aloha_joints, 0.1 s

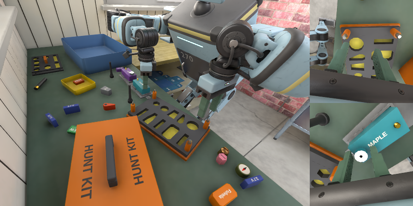R joints 127 16 -91 111 93 -89 -57, 412 -8 60, 0 0 -100, -48 -88 0, 33. L joints 121 71 -69 129 103 -106 -30, 385 320 136, -1 1 -100, 100 0 -1, 45. Torso joints 317. Base. Camera 725 497 419, -47 -63 -62, -83 56 7
[2.114, 1.241, -1.198, 2.258, 1.789, -1.851, -0.522, 0.41, 2.216, 0.284, -1.586, 1.936, 1.631, -1.551, -0.987, 0.30, 0.317, 0.000, 0.000, 0.000]

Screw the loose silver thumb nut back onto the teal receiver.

[2.113, 1.242, -1.199, 2.258, 1.789, -1.850, -0.522, 0.41, 2.210, 0.285, -1.581, 1.936, 1.627, -1.555, -1.440, 0.30, 0.317, 0.000, 0.000, 0.000]
